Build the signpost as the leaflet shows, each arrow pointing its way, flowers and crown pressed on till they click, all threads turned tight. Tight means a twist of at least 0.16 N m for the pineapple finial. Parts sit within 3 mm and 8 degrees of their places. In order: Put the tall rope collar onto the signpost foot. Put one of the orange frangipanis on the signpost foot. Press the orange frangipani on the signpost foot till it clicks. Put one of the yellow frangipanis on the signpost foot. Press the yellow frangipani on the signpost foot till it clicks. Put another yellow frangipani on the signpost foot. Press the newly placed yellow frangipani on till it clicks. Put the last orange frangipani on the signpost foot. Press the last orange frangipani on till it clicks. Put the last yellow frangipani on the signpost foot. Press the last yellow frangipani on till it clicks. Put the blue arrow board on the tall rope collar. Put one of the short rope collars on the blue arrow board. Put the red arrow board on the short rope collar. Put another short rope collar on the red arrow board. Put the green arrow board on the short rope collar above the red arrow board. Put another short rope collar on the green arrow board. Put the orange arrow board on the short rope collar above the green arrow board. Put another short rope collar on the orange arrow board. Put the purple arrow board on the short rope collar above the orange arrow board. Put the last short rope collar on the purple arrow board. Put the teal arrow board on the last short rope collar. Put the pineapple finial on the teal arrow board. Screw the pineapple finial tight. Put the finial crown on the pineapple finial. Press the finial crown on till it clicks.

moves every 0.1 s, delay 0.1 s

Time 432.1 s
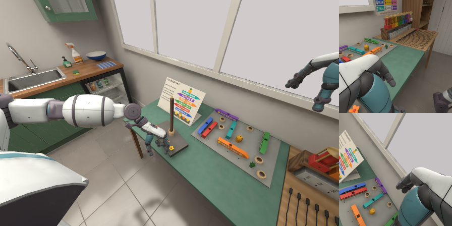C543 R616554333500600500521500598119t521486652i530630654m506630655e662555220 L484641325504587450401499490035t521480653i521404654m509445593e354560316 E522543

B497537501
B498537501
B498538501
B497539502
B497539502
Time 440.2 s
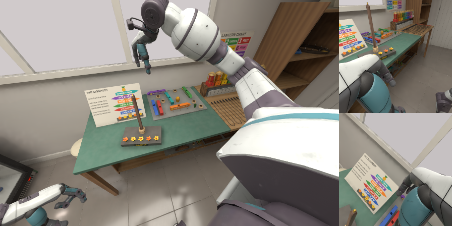C544 R464559403495600496446501584057t522502653i522605654m509555593e583558369 L408641263545587480461499408035t521480653i521404654m509445593e353560145 E461544

R501515544500518502500t500511500i500489500
R501516542501519503500t500512500i500489500
R502518539501519503500t499512500i500489500e494504501
R502520535500518503500t500511500i500496500
R502521533501518503500t500510500i500496500
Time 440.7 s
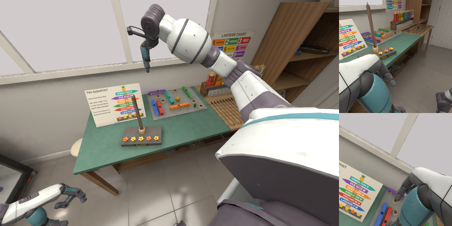C544 R464569425489599496477501597032t521520653i522590654m509555593e579561370 L408641263545587480461499408035t521480653i521404654m509445593e353560145 E461544

R501525529501519503500t500510500i500497500
R500527526501519503500t500505499i501491499m500500498
R500529523501518503500t500498500i500500501m500500499
R501532520502518503500t500499500i500500501
R501535516502519503500t500502500i500498500e492513499
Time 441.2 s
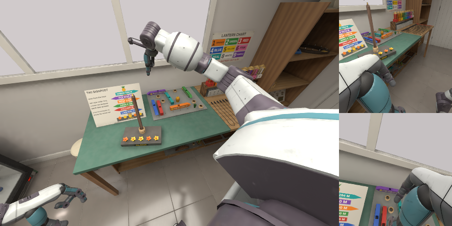C544 R465584439482598501512501599025t521526653i522587655m509555592e574568370 L408641263545587480461499408035t521480653i521404654m509445593e353560145 E461544

R501536513502519503500t501517497i502483496m500500498e492513499
R501538510502518503500t500503500i500500499m500500501
R500541507502518503500i499505501
R500543504502518502500
R500545501502518502500
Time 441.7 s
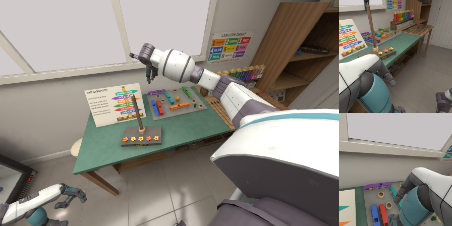C544 R465605444478597510545500589019t521531653i522585655m509555593e568577368 L408641263545587480461499408035t521480653i521404654m509445593e353560145 E461544

R499547499502518502500i500501500e487521496
R499547499502518502500e486520496
R500546499503518502500e484522494
R500546499503518502500e482523493
R500547498503518502500e480523493
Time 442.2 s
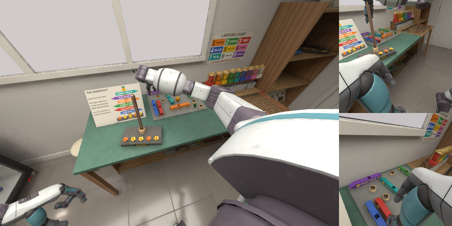C544 R465631445479595522573500569020t521530653i523586655m509555593e561589365 L408640263545587480461499408035t521480653i521404654m509445593e353560145 E461544

R499548498503518501500e477524492
R499546499503518501500e475523491
R499546499503518501500e474522490
R499544499503517501500e473521490
R499541498503516501500e474519490
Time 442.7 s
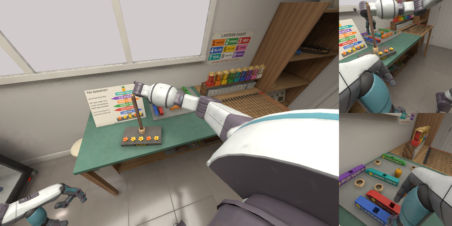C544 R465657444485594532591500541020t521530653i523586655m509555593e548602360 L408641263545587480461499408035t521480653i521404654m509445593e353560145 E461544

R499529499503512501500
R500519499502508500500
R500510500
hold
hold
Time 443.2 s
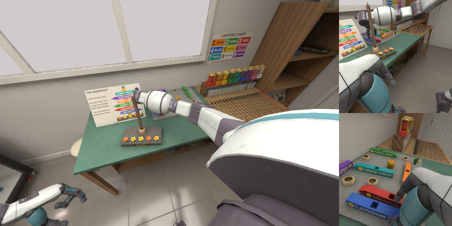C544 R465666445489593536596500528020t521530653i523586655m509555593e541606358 L408641263545587480461499408035t521480653i521404654m509445593e353560145 E461544

hold
R499503506500501500500
R498506513
R496509516
R497512515
R497512509
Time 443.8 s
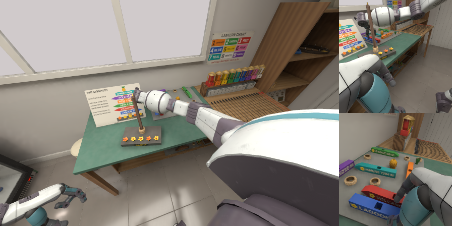C544 R464668449490593536596500528020t521530653i523586655m509555593e537605358 L408641263545587480461499408035t521480653i521404654m509445593e353560145 E461544

R498510504
R496507500
R494504498
R493502498
R494503498
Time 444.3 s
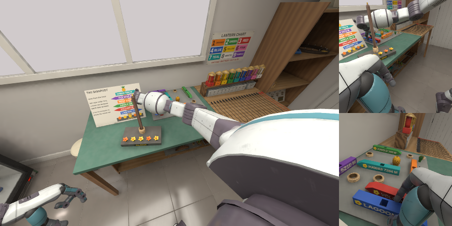C544 R462673451490593536596500528021t521530653i522588655m509555593e532606357 L408641263545587480461499408035t521480653i521404654m509445593e353560145 E461544

R496505499
R498506499i500496499
hold
R498505500i500495499
hold
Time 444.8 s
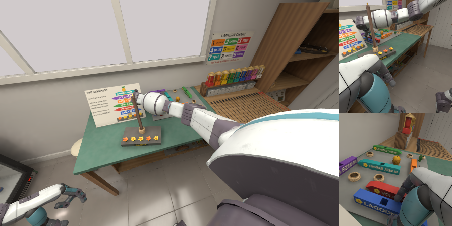C544 R461674451490592537596499527022t521530653i523588654m509555593e530606357 L408641263545587480461499408035t521480653i521404654m509445593e352560145 E461544

R497505499499500501500i500495500
Rt500501500i499500500
R499506500499501501500t500504500i499501500
R501509500499502501500
R502507501500502501500t500504500
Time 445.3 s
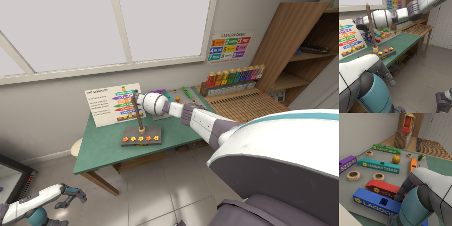C544 R461675451491593536596499526020t521532653i522590655m509555593e530607356 L408641263546587480461499408035t521480653i521404654m509445593e353560145 E461544

R503502501500502501500t500503500
R503502500t500503500
Rt500503500i500501500
hold
Rt500503500
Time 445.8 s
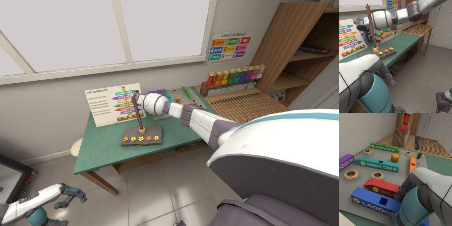C544 R462676451491593536597500524014t522537653i522588654m509555593e529607356 L408641263545587480461499408035t521480653i521404654m509445593e353560145 E461544

hold
Rt500499500
Rt500503499i500496500m500500499
Rt501513496i502486497m500500496
Rt502523492i503476494m500499496
Rt502523492i503478494m500500496
Rm500500496
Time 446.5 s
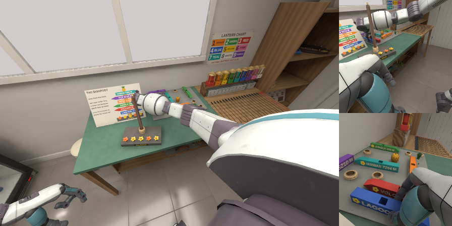C544 R462677451491593536597500524010t522540652i523584654m509554590e529607356 L408641263546587480461499408035t521480653i521404654m509445593e353560145 E461544

Rt502515495i502486496m500500496
Rt501509498i501492498m500500496
Rm500500496
Rm500500496
hold
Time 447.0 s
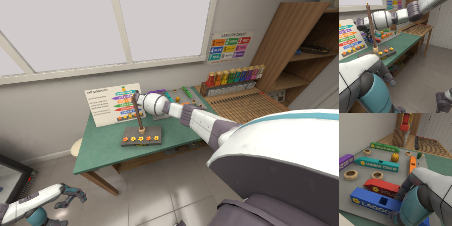C544 R462677451491593536597500524010t521539652i523585654m509555583e529607356 L408641263545587480461499408035t521480653i521404654m509445593e353560145 E461544

Rm500500497
hold
R500500500m500501498
R500494500e502495504
R500485500t501511497i501490498m500501499
R500471500t502514496i502487497
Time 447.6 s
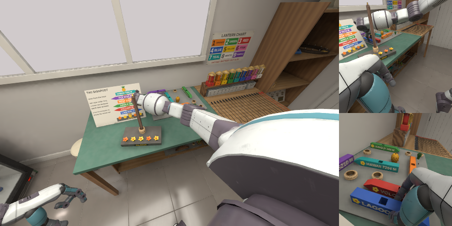C544 R462675451491593537597500524010t521540652i523585654m509555579e531606357 L408641263546587480461499408035t521480653i521404654m509445593e353560145 E461544

R501462499500498500500t501511497i501490498
R501453499500496500500t502513496i502487497
R501449498500494500500t502516495i502484496e521483512
R501448498499492499500t502519494i503481495e522480513
R501448498499491499500t502522493i503478494e521480511
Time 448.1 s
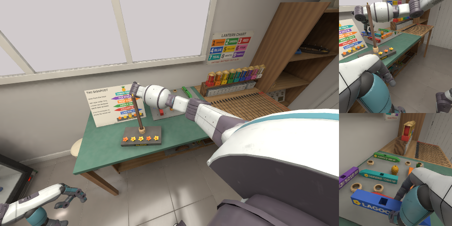C544 R462651450488592536595500531010t522540652i523585654m509556579e541598362 L408641263546587480461499408035t521480653i521404654m509445593e353560145 E461544

R501448498499491500500t503524492i504476493e519481510
R501446498500491500500t503525491i504474492e518480509
R501448497500491500500e516480509
R500447498499491500500e514479508
R501448498499491500500e512479508
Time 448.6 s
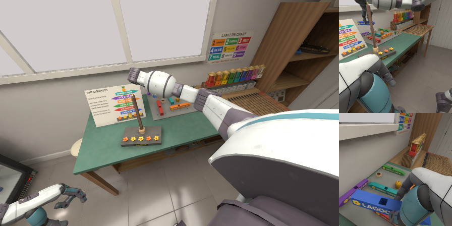C544 R462622449482593534588500547009t521541652i523585654m509556579e550587367 L408640263546587480461499408035t521480653i521404654m509445593e353560145 E461544

R501447498500491500500e512478507
R501448496500490500500e512478507
R501447495499490500500e511478506
R502449491499489500500e513480505
R502449487500487501500e516480504
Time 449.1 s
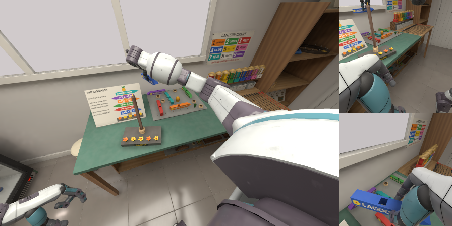C544 R463596447478593530579499561009t521541652i523585654m509556579e555578370 L408641263546587480461499408035t521480653i521404654m509445593e353560145 E461544

R503453482500485500500e520482503
R503456477499483500500e522484501
R504465472499482500500e524488499
R505471468500482501500e527491497
R505483464499482501500e529495495
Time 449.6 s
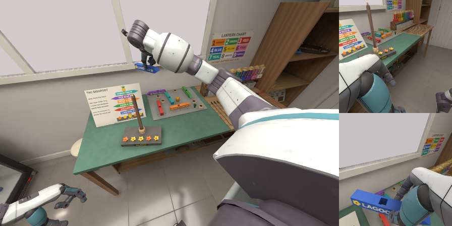C544 R464570434469593522556499583009t521541652i523585654m509556579e569568371 L408641263546587480461499408035t521480653i521404654m509445593e353560145 E461544

R505490462499482500500e529497494
R505497460499481500500e531499492
R505504458499481500500e532501491
R505509455499482501500e534501489
R505514453498482501500e534500487
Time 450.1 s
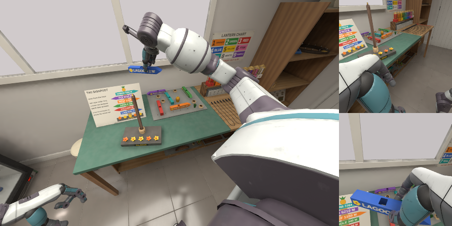C544 R466567414465593512527498596009t521541652i523585654m509556579e582567367 L408640263546587480461499408035t521480653i521404654m509445593e353560145 E461544

R505517455498483500500
R505519460499484500500t504525491
R503517469498488501500
R502511479498492501500
R501507489
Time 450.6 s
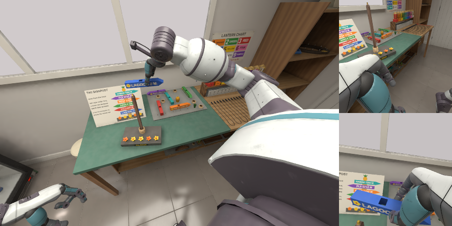C544 R468575391463593501499499600009t521541652i523585654m509556579e597567361 L408641263546587480461499408035t521480653i521404654m509445593e353560145 E461544

R500503496499498500500
hold
hold
R492501497500501501500
R484503493500501502500
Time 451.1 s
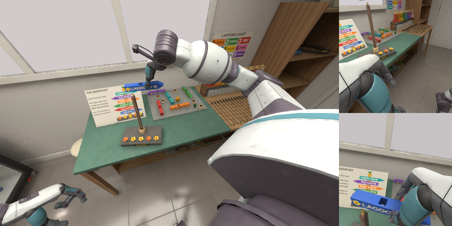C544 R468577388462593498495500600009t521541652i523585654m509556579e598568360 L408641263545587480461499408035t521480653i521404654m509445593e353560145 E461544

R475505489500502503500
R472506487499502503500
R477511489499502502500e479511506
R487515494500501501500
R495517497
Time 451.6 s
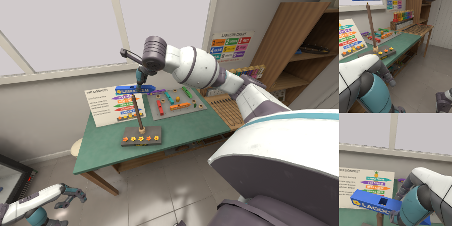C544 R456581382459591498498501600009t521541652i523585654m509556579e588574364 L408641263546587480461499408035t521480653i521404654m509445593e353560145 E461544

R500519499
R501522500
R500527500
R500539500
R500548500e511514491
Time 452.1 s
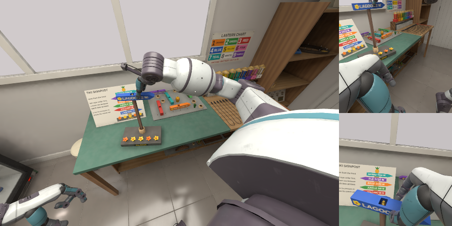C544 R455594382458591499498501600009t521541652i523585654m509556579e590579361 L408641263545587480461499408035t521480653i521404654m509445593e353560145 E461544

R499553500e510515491
R499553499e508516490
R499553499t505525491e507517489
R499555499e505518489
R500555500e504518490
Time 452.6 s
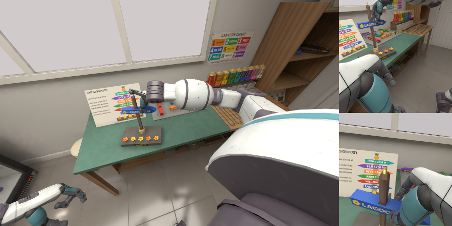C544 R455620382458591498498501600009t521541652i523585654m509556579e594586356 L408641263545587480461499408035t521480653i521404654m509445593e353560145 E461544

R500554500e503519490
R500553499e501519490
R499548499e500517491
R499538499e499514493
R500527500e499511495
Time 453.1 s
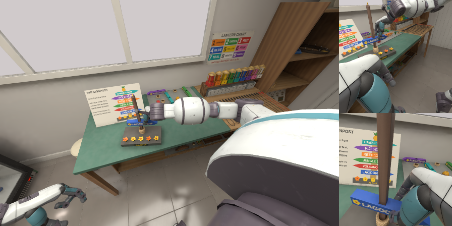C544 R455651382458591498498501600009t521541652i523585654m509556579e595597350 L408640263545587480461499408035t521480653i521404654m509445593e353560145 E461544

R500518500e499508496
R499513500e499505497
R499506500
hold
hold
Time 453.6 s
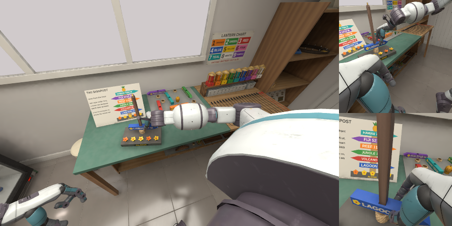C544 R455659382458591499498501600009t521541652i523585654m509556579e594600349 L408641263545587480461499408035t521480653i521404654m509445593e353560145 E461544

hold
R499499500t504519494i503481495
Rt501507498i501493499
R499498500t500499500i500501500
R500496500
R505491500t500499500
R510485501i500500499
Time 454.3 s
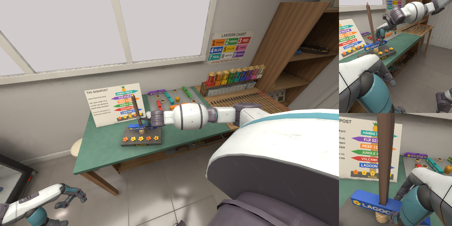C544 R455658382458591499498501600012t521539653i522587654m509556579e594600349 L408641263545587480461499408035t521480653i521404654m509445593e353560145 E461544

R517478506t501498500i500502500
R521475513t500491500i499507500m500499504
R521480527500500501500t500484501i499511501m500500507
R519488539t500485501i499510501m500500507e515476503
R517492548t500490500m500500508e511479504
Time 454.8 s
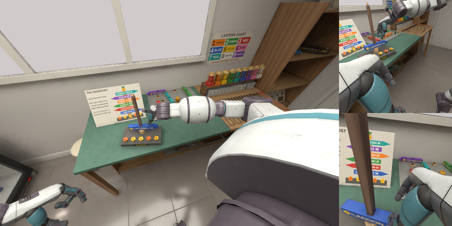C544 R464648389458591499498500600023t521531653i522593654m509555582e603590350 L408641263545587480461499408035t521480653i521404654m509445593e353560145 E461544

R516493553i500501500m500500506e507483503
R516494553500500501500t500498500i500499500m500499506e505487502
R516494552i500498500e503489503
R517499552i500498500
R517500553501500501500
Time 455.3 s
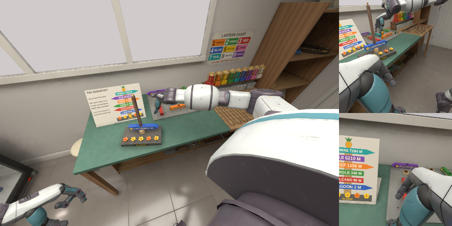C544 R473644416457590498498501600035t521520653i521597655m509554592e606581352 L408641263546587480461499408035t521480653i521404654m509445593e353560145 E461544

R517504553
R517509552
R516513551500501501500
R515516550e485505506
R515519549501500501500e482506507
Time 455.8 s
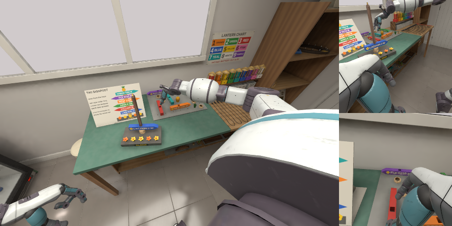C544 R483647444456590498497501600035t521520653i521596655m509554593e602581354 L408640263545587480461499408035t521480653i521404654m509445593e353560145 E461544

R515523548501500501500e479510507
R514528546e474513507
R513530544501501501500
R513529542
R512529537
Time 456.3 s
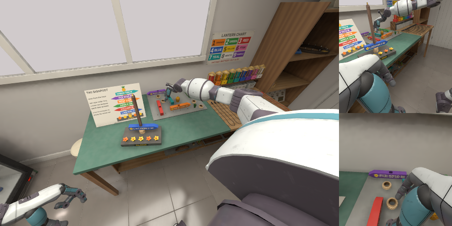C544 R490659470454589498497501600035t521520653i521596655m509554593e589586358 L408640263545587480461499408035t521480653i521404654m509445593e353560145 E461544

R508522528501500500500
R505515519
R502508509
R501503502501501500500
R500501500
